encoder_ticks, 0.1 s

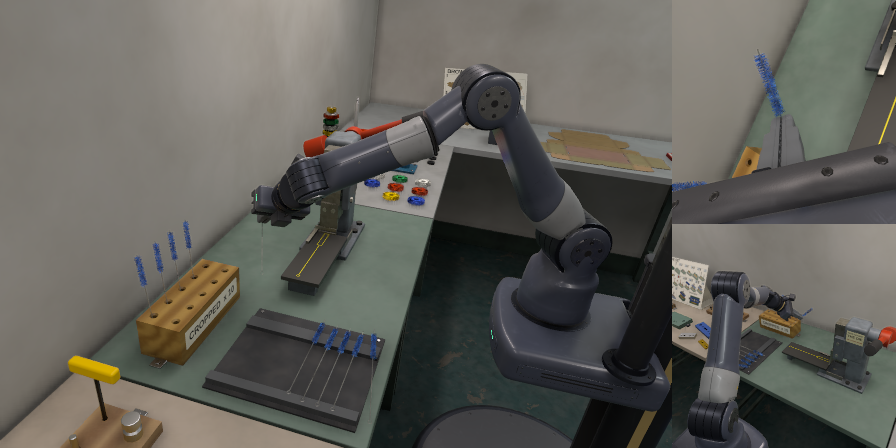R joints -19 46 68 -55 50 109, 698 75 173, 59 -46 -66, -76 -59 -26, 1. Torso joints 462. Base. Camera 330 963 660, 20 -87 -46, -96 -26 6
1829,2572,2820,1422,2622,3291,1,462,0,0,2048

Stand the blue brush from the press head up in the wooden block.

1801,2592,2813,1308,2618,3336,0,462,0,0,2048
